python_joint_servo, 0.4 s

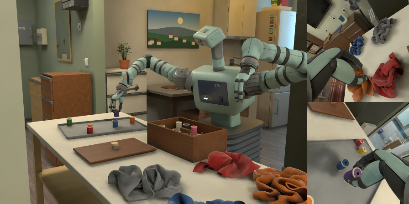R joints 77 114 -76 123 92 -44 46, 470 -402 91, 0 0 -100, 100 10 0, 21, tips 13 21 104, 18 54 105, 3 56 105. L joints 111 102 -75 110 113 -93 79, 520 386 262, 0 0 -100, -96 -28 0, 21, tips 12 -23 104, 18 -56 105, 3 -56 105. Torso joints 163. Base. Camera 1515 947 442, -69 -70 -17, -71 70 0
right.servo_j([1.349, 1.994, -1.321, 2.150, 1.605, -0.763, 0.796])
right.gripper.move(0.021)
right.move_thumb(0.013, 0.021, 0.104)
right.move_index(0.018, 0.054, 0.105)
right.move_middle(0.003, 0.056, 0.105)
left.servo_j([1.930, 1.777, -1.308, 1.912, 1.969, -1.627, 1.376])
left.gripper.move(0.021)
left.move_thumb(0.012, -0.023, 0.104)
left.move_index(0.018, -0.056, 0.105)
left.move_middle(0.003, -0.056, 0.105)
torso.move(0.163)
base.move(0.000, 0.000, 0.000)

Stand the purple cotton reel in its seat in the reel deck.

right.servo_j([1.469, 1.928, -1.146, 2.252, 1.779, -1.047, 0.925])
right.gripper.move(0.006)
right.move_thumb(0.014, 0.034, 0.101)
right.move_index(0.018, 0.044, 0.102)
right.move_middle(0.003, 0.051, 0.103)
left.servo_j([1.929, 1.776, -1.308, 1.911, 1.968, -1.626, 1.375])
left.move_thumb(0.013, -0.023, 0.104)
